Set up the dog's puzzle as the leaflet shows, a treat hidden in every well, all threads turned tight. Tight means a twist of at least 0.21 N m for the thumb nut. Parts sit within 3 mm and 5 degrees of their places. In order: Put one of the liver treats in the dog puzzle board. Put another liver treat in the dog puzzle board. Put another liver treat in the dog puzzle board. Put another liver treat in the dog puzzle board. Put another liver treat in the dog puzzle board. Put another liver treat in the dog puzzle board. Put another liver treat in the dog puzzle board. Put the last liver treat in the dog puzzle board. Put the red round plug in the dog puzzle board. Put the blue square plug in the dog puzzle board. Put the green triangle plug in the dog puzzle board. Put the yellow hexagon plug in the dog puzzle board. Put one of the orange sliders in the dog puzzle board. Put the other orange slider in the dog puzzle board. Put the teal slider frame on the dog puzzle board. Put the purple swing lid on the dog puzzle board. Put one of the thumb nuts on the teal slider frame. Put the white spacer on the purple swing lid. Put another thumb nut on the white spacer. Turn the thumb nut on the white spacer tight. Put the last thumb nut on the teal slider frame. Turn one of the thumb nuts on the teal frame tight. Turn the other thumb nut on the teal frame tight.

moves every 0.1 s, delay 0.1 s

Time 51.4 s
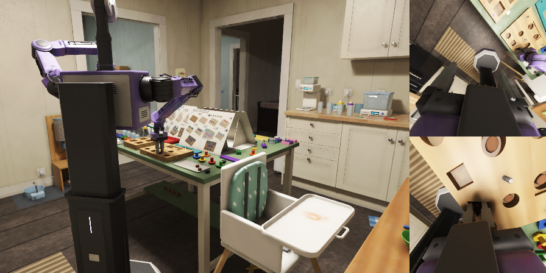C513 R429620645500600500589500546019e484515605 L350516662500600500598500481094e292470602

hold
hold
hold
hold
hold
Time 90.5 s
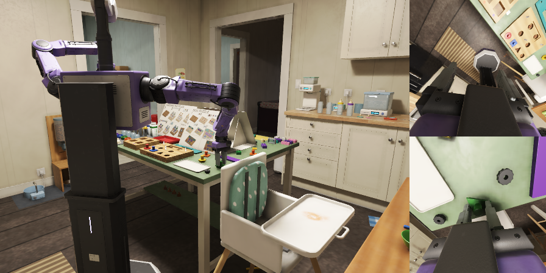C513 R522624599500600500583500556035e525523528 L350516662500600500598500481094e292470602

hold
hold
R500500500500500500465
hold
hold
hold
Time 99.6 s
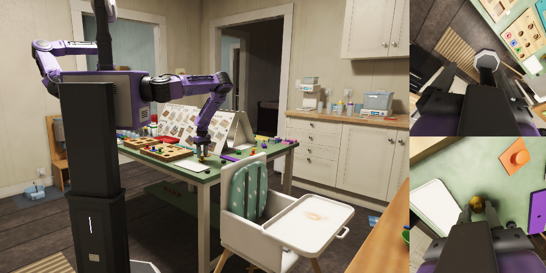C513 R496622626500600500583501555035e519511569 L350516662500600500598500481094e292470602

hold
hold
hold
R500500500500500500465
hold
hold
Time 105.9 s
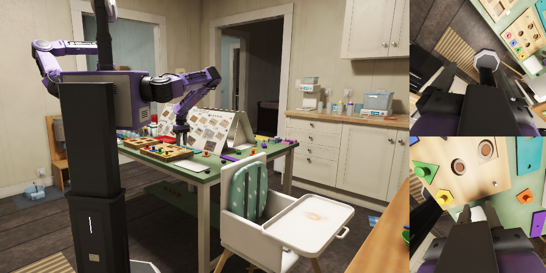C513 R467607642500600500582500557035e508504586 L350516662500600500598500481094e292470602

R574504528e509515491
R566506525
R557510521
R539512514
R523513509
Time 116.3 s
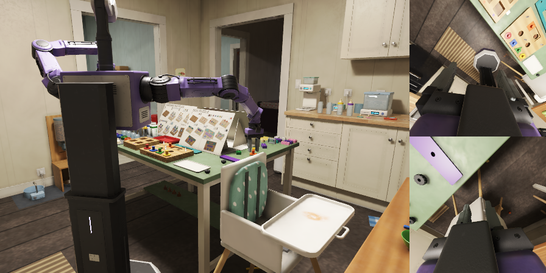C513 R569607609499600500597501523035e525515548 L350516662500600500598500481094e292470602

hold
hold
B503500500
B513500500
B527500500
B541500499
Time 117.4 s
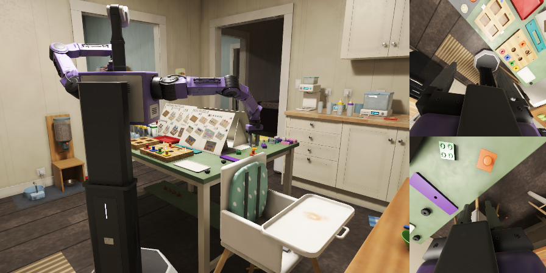C513 R575607641500600500597500523035e531515577 L356516694500600500598500481094e297470630

B549500499
B539500500
B526500500
hold
R499498496
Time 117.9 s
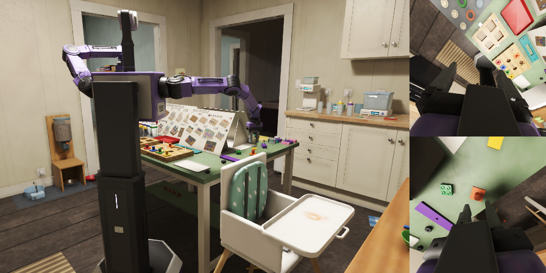C513 R580608662500600499597500522035e535515600 L361517716500600500598500481094e302470654

hold
hold
hold
hold
hold
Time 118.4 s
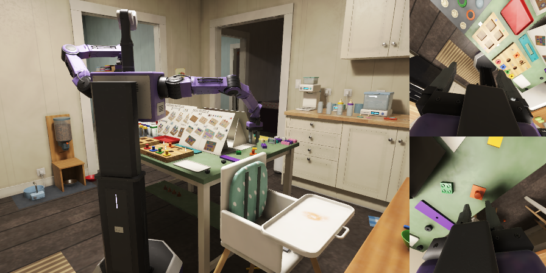C513 R579607660500600500597500522035e535515600 L360516714500600500598500481094e302470654

hold
hold
R500505499
R499511499
R499515499
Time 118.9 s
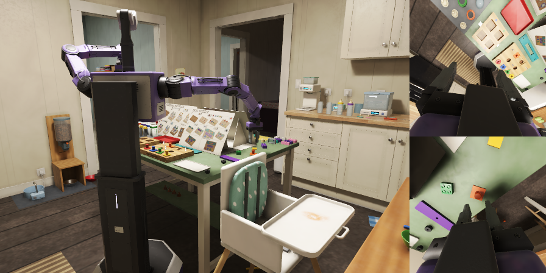C513 R579608660500600500597500522035e535515600 L360516714500600500598500481094e302470654

R499514498
R500509498
hold
hold
hold
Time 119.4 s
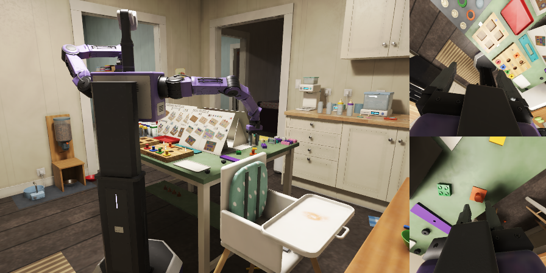C513 R579612660500600500597500523035e535516602 L360516714500600500598500481094e302470654

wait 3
R500507502
R500515504
R500527505
R500534504
R500532503
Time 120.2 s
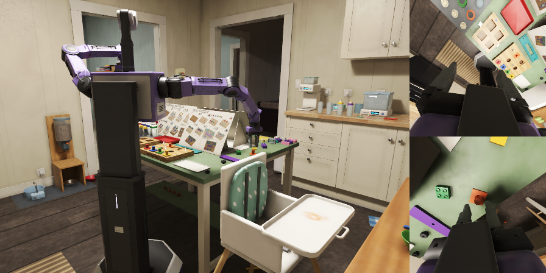C513 R579616661500600500597500522035e534517606 L360516714500600500598500481094e302470654

R500524501501500499500
R500513500
hold
hold
hold
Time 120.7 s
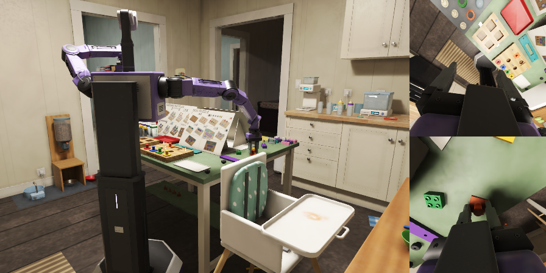C513 R579626661500600500597500522035e533521611 L360516714500600500598500481094e302470654

hold
R500500500500500500465
hold
hold
hold
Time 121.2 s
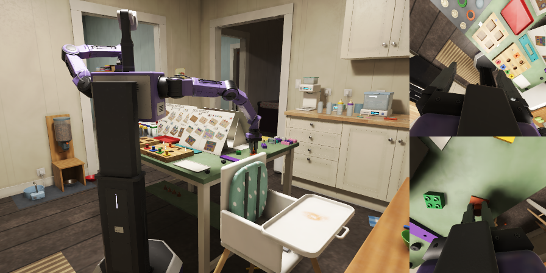C513 R579626661500600501597499523019e533521611 L360516714500600500598500481094e302470654

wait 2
R500490500
R499478500
R493458499500501500500
R483445496500502500500e509480453
R461449491499505501500
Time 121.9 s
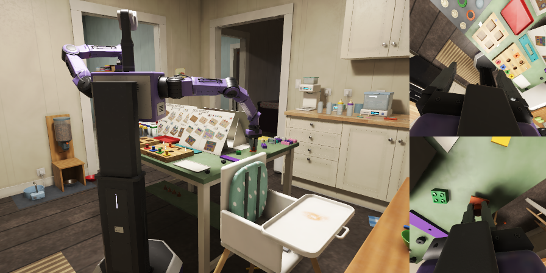C513 R578617661501600501598499522019e534518607 L360516714500600500598500481094e302470654

R441463487499507501500
R425480485499510500500
R418491485500511500500
R415497486500511500500
R414499487500511501500
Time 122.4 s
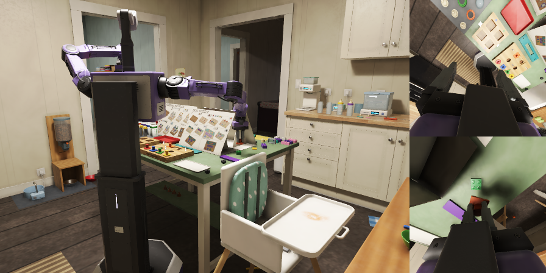C513 R553606656501600500599499511019e535521581 L360516714500600500598500481094e302470654

R413499491500511501500
R412499495500512501500
R412500502500512501500
R413500509500512501500
R413501515500511501500
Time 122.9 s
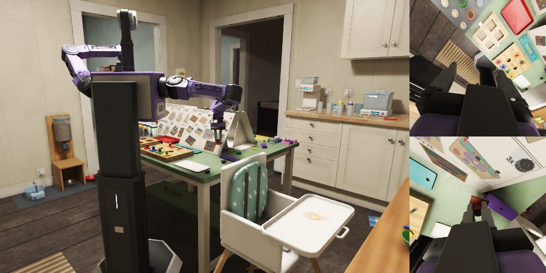C513 R518605654501600501600499494019e534525575 L360516714500600500598500481094e302470654

R414501518499511501500
R413501518499511501500e494460590
R413501518500511502500
R412501518500511502500
R413503518500510502500
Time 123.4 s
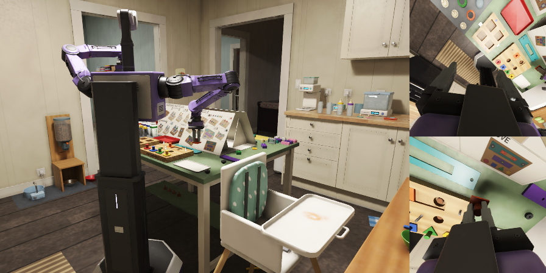C513 R483605662502600500598498478019e534509606 L360516714500600500598500481094e302470654

R423511516500507502500e458494578
R437520512500505502500e462507561
R459524507
R478523503
R491516501
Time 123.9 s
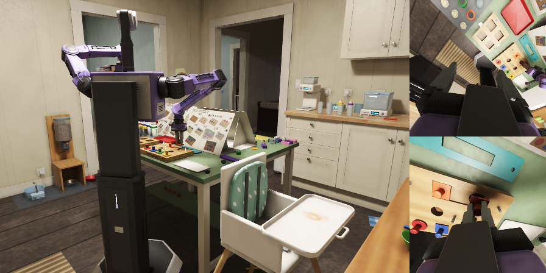C513 R457611668501600500595499470019e519506637 L360516714500600500598500481094e302470654

hold
hold
hold
hold
hold
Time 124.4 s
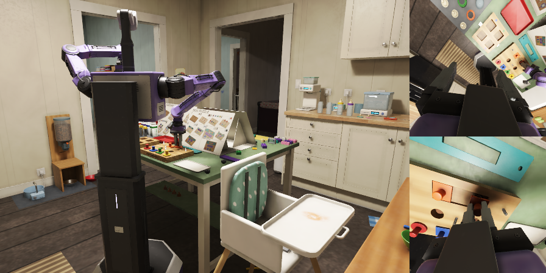C513 R456614668500600500595500470019e517508639 L360516714500600500598500481094e302470654

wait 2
R500502500
R500504500
R501505500
R501506500
R501506501
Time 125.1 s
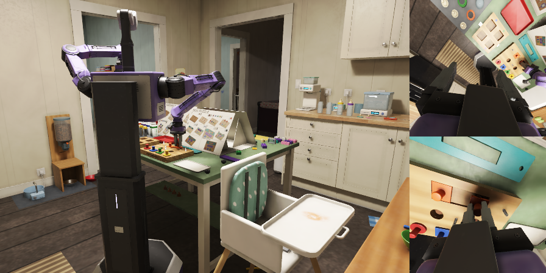C513 R456615668500600500595500470019e516509640 L360516714500600500598500481094e302470654

R500506500
R500505500
R500505500
R500506500
R500506500
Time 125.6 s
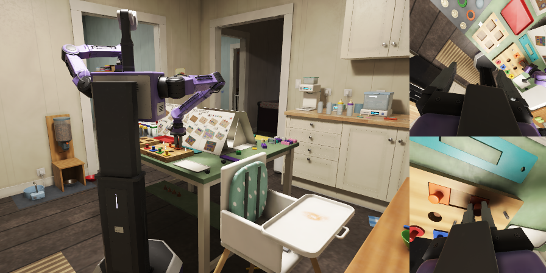C513 R456617668500600500595500470019e516510641 L360516714500600500598500481094e302470654

hold
hold
hold
R500501500500500500516
hold
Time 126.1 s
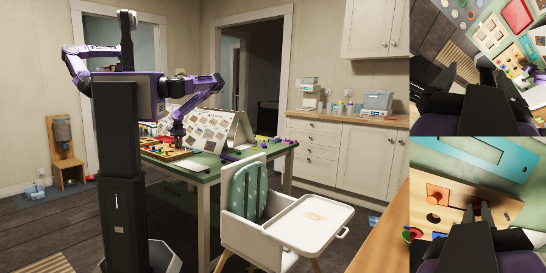C513 R456619668500600500595500470019e516511641 L360516714500600500598500481094e302470654

hold
hold
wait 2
R500493500
R500485500
R501476502e507488491
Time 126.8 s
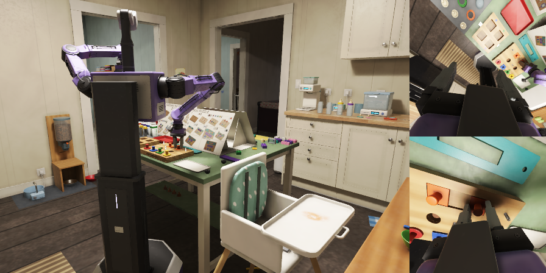C513 R456618668500600500595500470035e516511641 L360516714500600500598500481094e302470654

R502471505500497500492
R505474516500485500500
R508481526500471500500
R510490533500458500500e499502501
R511496535500452500500e500508502
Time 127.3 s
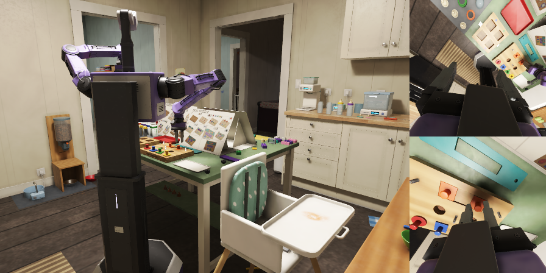C513 R458608674500600500599500489027e517506638 L360516714500600500598500481094e302470654

R511501535500449500500e499513504
R511504533500449500500e497513506
R510507530500454499500e494513508
R509510527500462499500e495514507
R506512520501476500500e495512506
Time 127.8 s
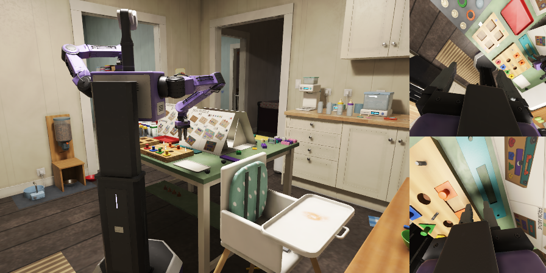C513 R463609687500600500584500555027e517510640 L360516714500600500598500481094e302470654

R504513512501487500500e496511505
R502510506e496506504
R501505502e498502502
Re500500500
hold
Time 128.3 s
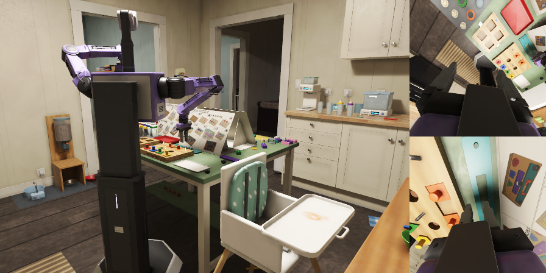C513 R464613692500600500574500568027e515514642 L360516714500600500598500481094e302470654

hold
hold
hold
R500508500
R499517499
R499531499
